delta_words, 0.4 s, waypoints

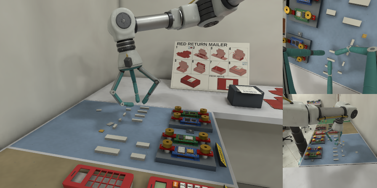R -3 247 607, 21 97 -8, -86 22 46, 34, tips 0 -24 167, 20 12 168, -20 12 168. Base. Camera 298, 0 30 95, 100 -2 0

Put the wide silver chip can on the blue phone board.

R left 85 down 21 near 24 cw 6 tipright 6 close 1t500500500i500500500m500500499 B500500500
